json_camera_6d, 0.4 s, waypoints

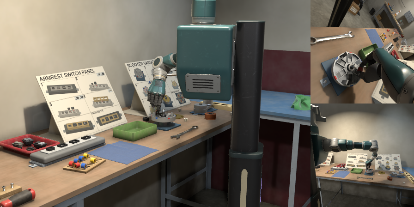R 13 30 1967, -12 97 21, -10 20 -98, 3, tips 15 33 124, 16 58 125, 7 45 64, -10 41 58, -22 41 52. Base. Camera 515, 0 -98 -21
{"arm": {"position": [0.013, 0.030, 1.967], "rotation": [0.988, 0.138, -0.072, -0.098, 0.195, -0.976], "gripper": 0.003, "thumb": [0.015, 0.033, 0.124], "index": [0.016, 0.058, 0.125], "middle": [0.007, 0.045, 0.064], "ring": [-0.010, 0.041, 0.058], "little": [-0.022, 0.041, 0.052]}, "base": [0.000, 0.000, 0.000]}

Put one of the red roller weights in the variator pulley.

{"arm": {"position": [0.011, 0.036, 1.971], "rotation": [0.991, 0.133, -0.031, -0.054, 0.174, -0.983], "gripper": 0.000, "thumb": [0.016, 0.040, 0.123], "index": [0.017, 0.051, 0.123], "middle": [0.007, 0.045, 0.064], "ring": [-0.010, 0.041, 0.059], "little": [-0.021, 0.040, 0.053]}, "base": [0.000, 0.000, 0.000]}
